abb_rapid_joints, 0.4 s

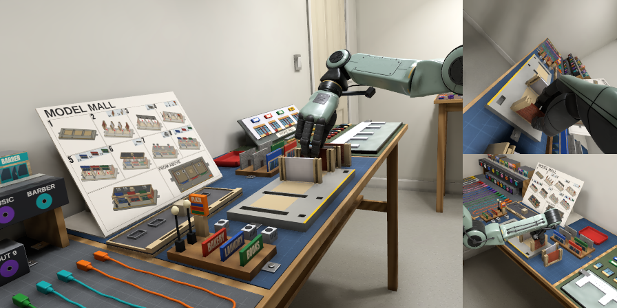R joints 45 21 82 44 -103 -107, 533 -261 69, 25 -4 -97, 39 92 6, 14, tips 19 39 149, 30 73 150, 8 73 150, -13 50 76. Torso joints 756. Base. Camera 523 670 281, 24 -95 -21, -97 -23 -10
MoveAbsJ [45.5,20.9,81.6,43.5,-103.1,-106.8], vmax, fine, tool0;
g_MoveTo 14.3;
Set_thumb [19.1,39.5,148.8];
Set_index [30.3,72.9,149.9];
Set_middle [7.8,72.8,149.8];
Set_ring [-13.4,49.7,75.7];
Set_torso [756.0];
Set_base [0.0,0.0,0.0];

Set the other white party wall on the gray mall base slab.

MoveAbsJ [47.5,22.2,86.3,45.4,-107.6,-106.3], vmax, fine, tool0;
g_MoveTo 14.4;
Set_thumb [18.7,39.7,148.9];
Set_index [30.3,73.0,149.5];
Set_middle [7.8,72.5,149.9];
Set_ring [-13.4,48.7,79.0];
